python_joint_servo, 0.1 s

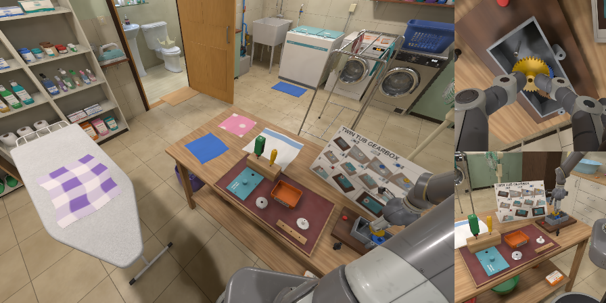R joints 55 36 10 105 -21 45 15, 423 -394 925, 0 0 -100, 39 -92 0, 9, tips 0 -17 176, 30 108 169, 0 15 178, -30 108 170. Torso joints 809. Base. Camera 20 169 1680, 69 11 -72, 16 -99 0
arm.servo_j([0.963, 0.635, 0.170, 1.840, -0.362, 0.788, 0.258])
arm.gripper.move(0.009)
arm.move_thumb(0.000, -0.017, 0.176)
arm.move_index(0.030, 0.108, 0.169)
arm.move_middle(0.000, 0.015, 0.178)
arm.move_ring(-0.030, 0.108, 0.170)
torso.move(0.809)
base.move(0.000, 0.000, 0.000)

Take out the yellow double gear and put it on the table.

arm.servo_j([0.994, 0.569, 0.164, 1.873, -0.347, 0.824, 0.239])
arm.gripper.move(0.000)
arm.move_thumb(0.000, -0.010, 0.173)
arm.move_index(0.030, 0.100, 0.174)
arm.move_middle(0.000, 0.004, 0.173)
arm.move_ring(-0.030, 0.102, 0.174)
